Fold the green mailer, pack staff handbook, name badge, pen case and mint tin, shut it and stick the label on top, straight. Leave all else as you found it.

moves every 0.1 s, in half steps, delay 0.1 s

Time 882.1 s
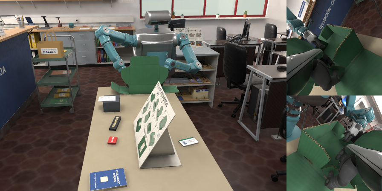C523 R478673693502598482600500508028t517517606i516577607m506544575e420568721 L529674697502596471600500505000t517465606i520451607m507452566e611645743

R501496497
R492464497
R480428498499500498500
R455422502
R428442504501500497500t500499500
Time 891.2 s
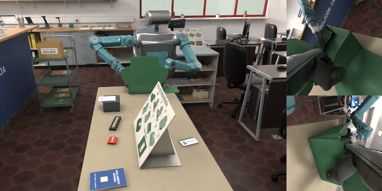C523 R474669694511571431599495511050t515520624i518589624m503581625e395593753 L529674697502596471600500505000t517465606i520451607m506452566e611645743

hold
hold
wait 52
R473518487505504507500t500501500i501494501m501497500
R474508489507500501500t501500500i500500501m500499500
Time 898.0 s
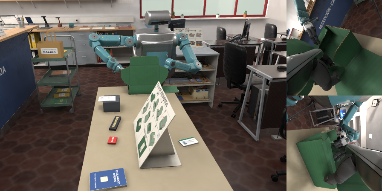C523 R474662694529578445595480522063t515509625i520590625m504586625e395588754 L529674697502596472600499505000t517465607i520451607m506452566e611645743

Rt501503500i501498501m500499500
Rt501507500i501495501m500497500
Rt501511499i500494500m500496499
Rt501509499
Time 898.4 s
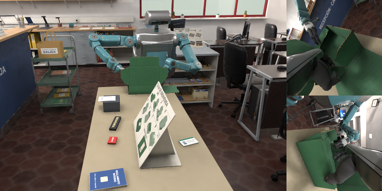C523 R474662694529578445595480522061t515511625i521588626m504585625e395588754 L529673696502596473600499505000t517465607i520451607m506452567e611644742

Rm500497500
Rt500503500i500497500m500497501
hold
Rt500501500i500498500
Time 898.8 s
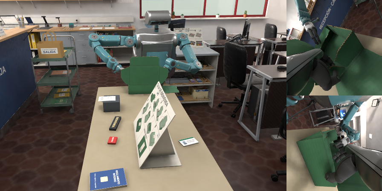C523 R474662694529578445595480522051t516516624i521583625m504581625e395588754 L529673696502596473600499505000t517465607i520451607m506452567e611644742

Rt500501500i500499500
R501502502t499500500
Ri501500500
Rm500501500
Rt501500500
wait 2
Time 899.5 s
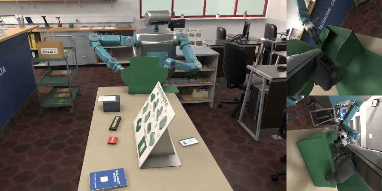C523 R474662694529578445595480522052t515514624i521583626m504580626e395588754 L529673696502596473600499505000t517465607i520451607m506452567e611644742

Rt500507500i500496500m500498500 L500506500
R503502501499500503500t501517497i499490499m500494498 L500510500
R503514503498506510500t502528494i499483498m500491498 L501512502
R504524505496512517500t502525494 L503516501
R503528503493514518500t501518497m500494500 L501518502
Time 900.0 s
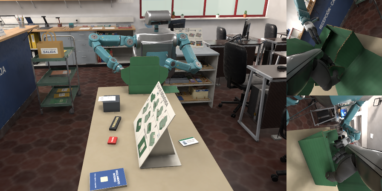C523 R474663694526579444596483520040t515521624i520577625m504574624e395588754 L529673696502596472600499505000t517465607i520451607m507452567e611645743

R502536499489514515500t503511498i501494499m500499500 L501522502
R494544496485514515500t503508499i502496500m500501501e509504470
R486548493482512514500t504505500i503498501m500504501e507514475
R482542493489508511500i504495501e504510483
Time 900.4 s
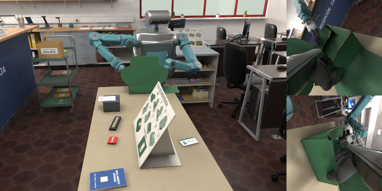C523 R475665694512575435599494512042t512519624i517580624m504572624e397586749 L529674696502596471600499505000t517465607i520451607m507452566e611645743

R480536493498506510500t503505500i505493501e503508488
Re502500490
Rt503509499i505489500
Ri505489500
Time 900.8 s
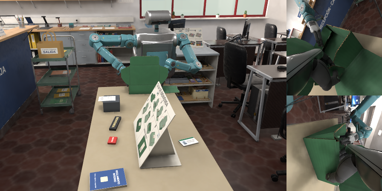C523 R476667694509570429599496509049t513516624i516586625m503576624e397588749 L529674696502596471600499505000t517465607i520451607m507452566e611645743

R476530495
R474530496
hold
R472532495
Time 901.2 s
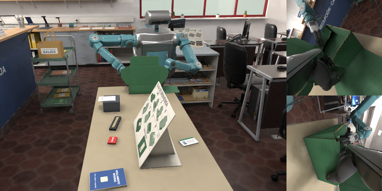C523 R475667694510570429599496509049t513517624i516586625m503576624e397589749 L529674696502596471600499505000t517465607i520451607m507452566e611645743

R472532495506504510500
R472534495
R470534495
hold
